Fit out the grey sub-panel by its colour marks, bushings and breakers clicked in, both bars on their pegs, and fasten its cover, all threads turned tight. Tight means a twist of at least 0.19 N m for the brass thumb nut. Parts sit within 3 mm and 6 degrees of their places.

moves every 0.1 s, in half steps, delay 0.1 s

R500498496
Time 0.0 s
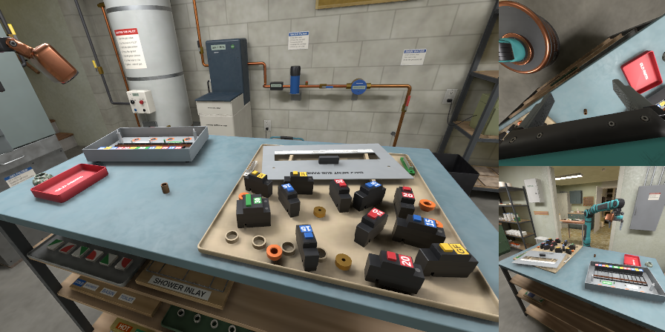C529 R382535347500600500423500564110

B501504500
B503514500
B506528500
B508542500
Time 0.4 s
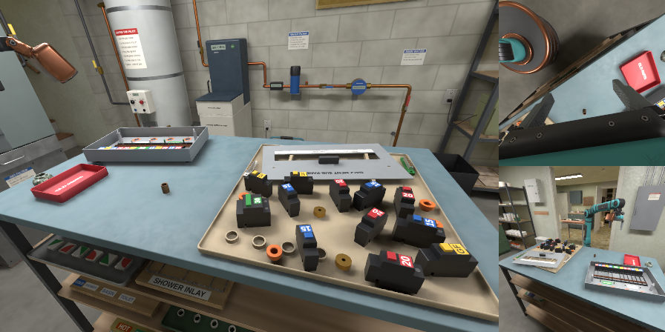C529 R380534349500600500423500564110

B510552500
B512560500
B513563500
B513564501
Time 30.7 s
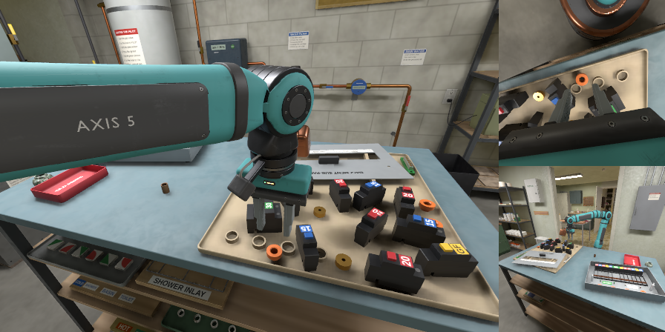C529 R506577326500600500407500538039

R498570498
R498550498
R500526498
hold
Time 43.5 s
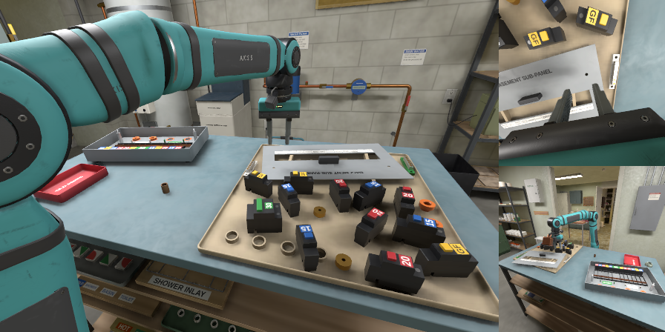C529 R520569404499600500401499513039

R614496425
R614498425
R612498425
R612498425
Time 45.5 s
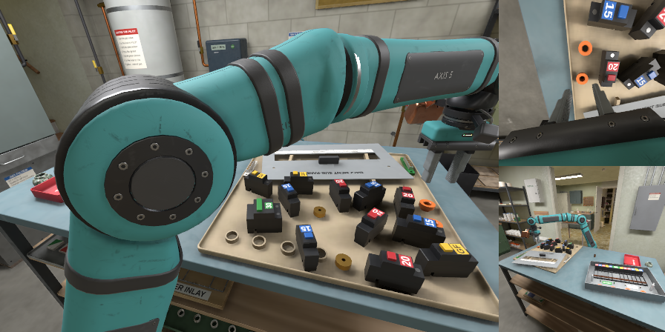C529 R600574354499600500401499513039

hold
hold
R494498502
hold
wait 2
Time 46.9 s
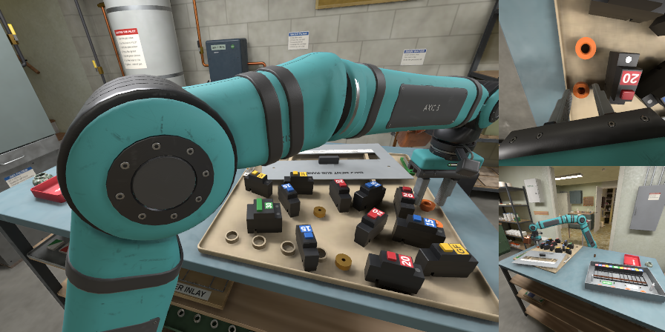C529 R599591354499600500401499513039

hold
R498496500500500498461
hold
hold
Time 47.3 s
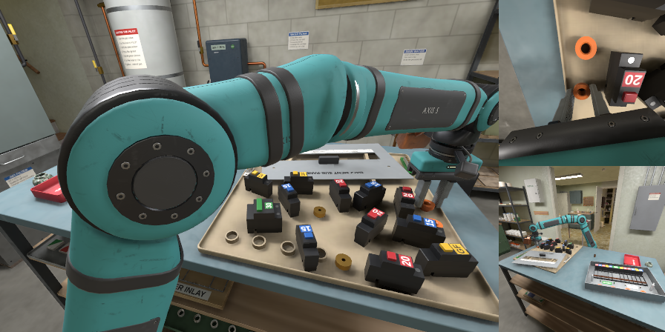C529 R599591354500600500401500513030

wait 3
R496476500
R496450500
R496412500
R492390503
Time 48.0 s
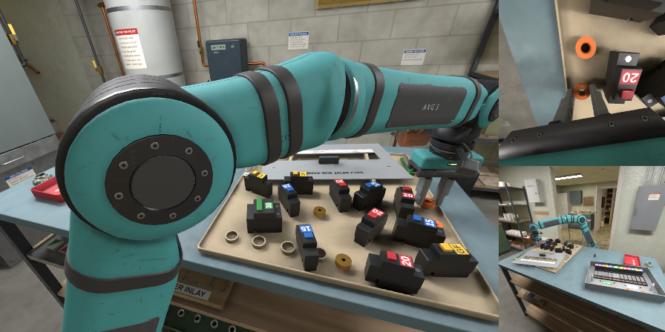C529 R599588354500600500401500513029

R471388518
R443406537
R414438557
R397464570
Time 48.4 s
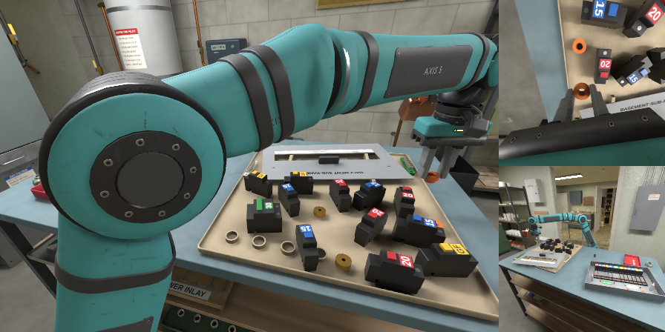C529 R595570357500600500401500513029

R390484575
R388492577
R388496577
R388498577
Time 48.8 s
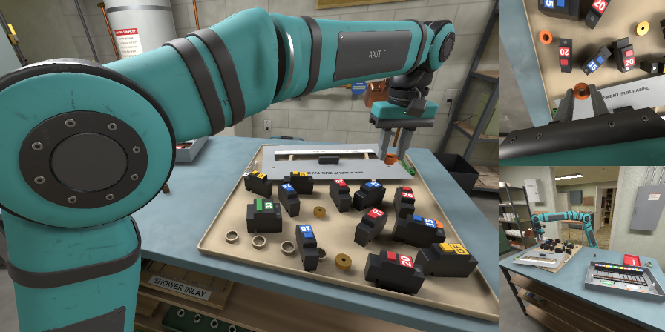C529 R577566370501600499401501513029

R388498577
R388498577
R388498577
R388496577
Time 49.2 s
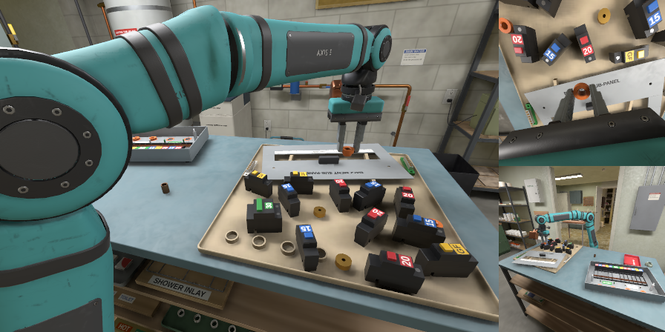C529 R557566384501600499401501513029

R388496577
R388498577
R388498575
R388498575
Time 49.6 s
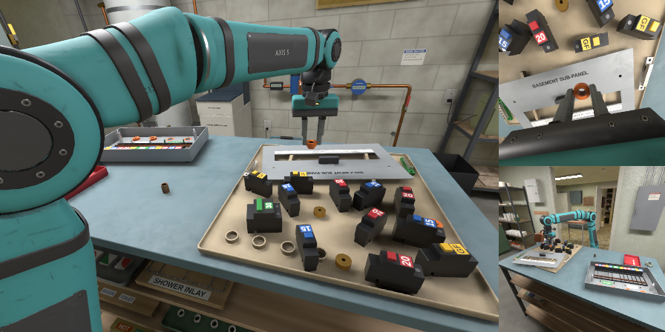C529 R537566397501600499401501513029

R388498575
R390498577
R390498577
R390498577
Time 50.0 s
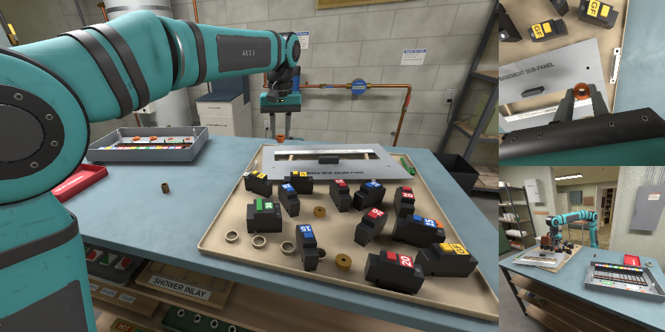C529 R517566411501600499401501513029

R388498575
R390498575
R390496575
R390496575
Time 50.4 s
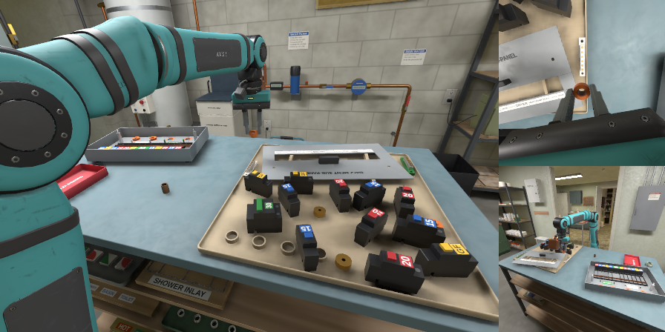C529 R497566425501600499401501513029

R390496575
R390498575
R390498575
R390498575
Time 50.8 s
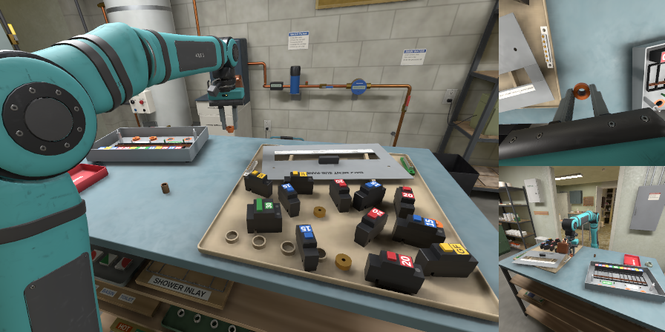C529 R477566439501600499401501513029

R390498575
R392496575
R390498575
R390496575
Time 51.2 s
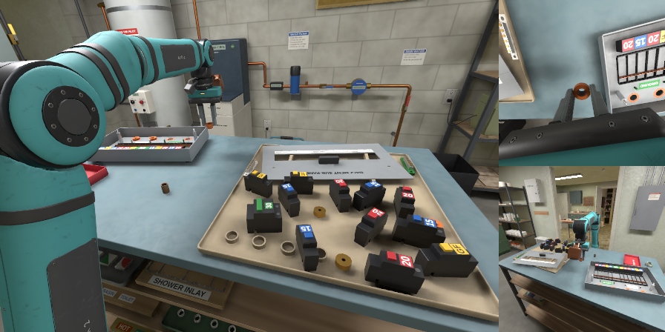C529 R458566453501600499401501513029

R390498575
R392496575
R392498575
R390500575
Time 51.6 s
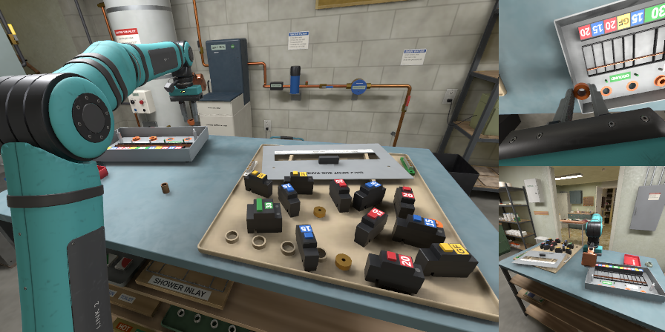C529 R438566466501600500401501513029

R389506573
R393512571
R403528564
R418540555
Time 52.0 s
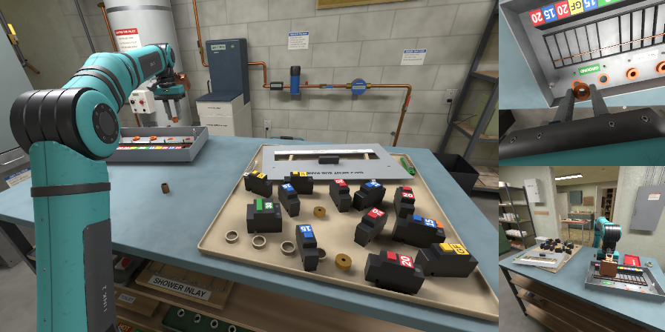C529 R418567480501600500401501513029

R445546537
R471538518
R492522503
hold
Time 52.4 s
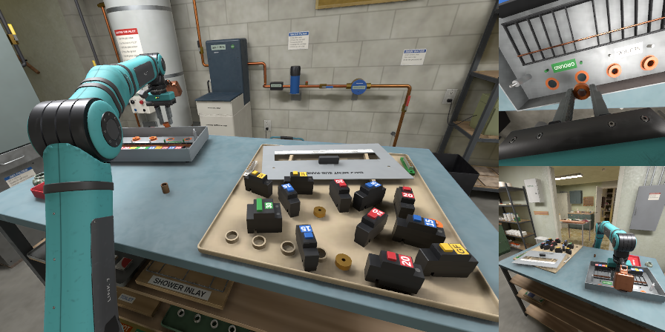C529 R406575488501600499401501513029

hold
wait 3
R502496496
R504496494
hold
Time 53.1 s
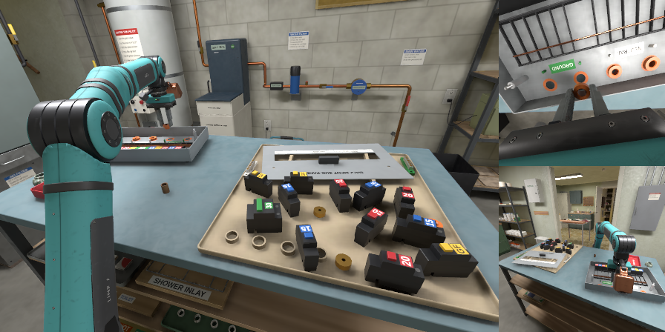C529 R406576488500600500401500513029

hold
hold
R500512498
R500528498
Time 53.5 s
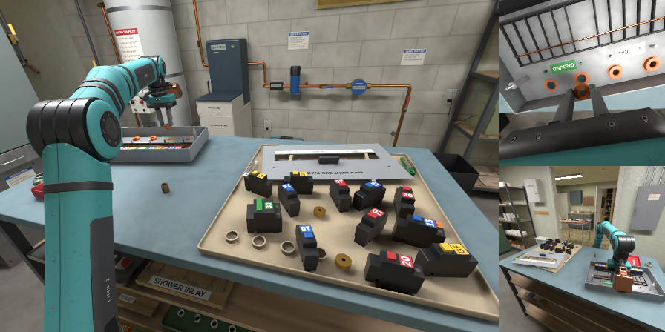C529 R407576488500600500401500513029

R500550498
R500560498
R500556496
R500540498
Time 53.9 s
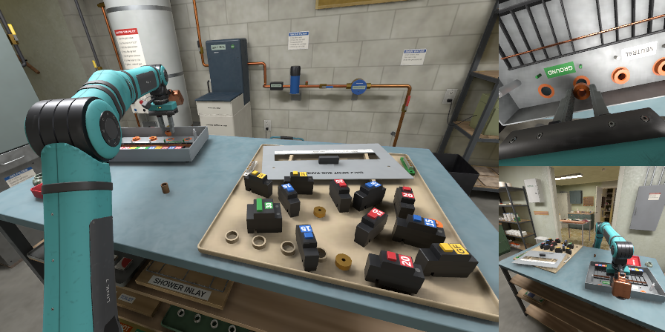C529 R407586488500600500401500513029

R500518498
hold
hold
R502500496
R502500494
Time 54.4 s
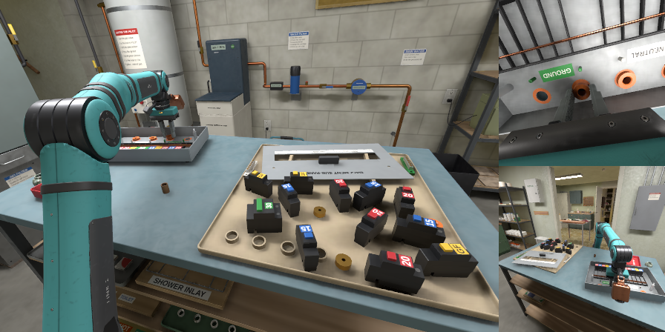C529 R407589488500600500401500513029

hold
hold
hold
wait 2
R500502498
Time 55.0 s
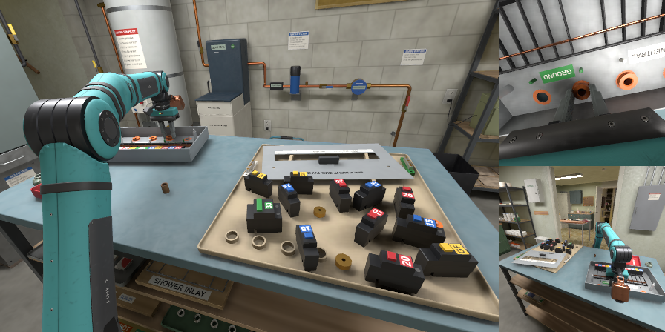C529 R407590488500600500401500513029

R500508498
R500516498
R500520498
R500526498
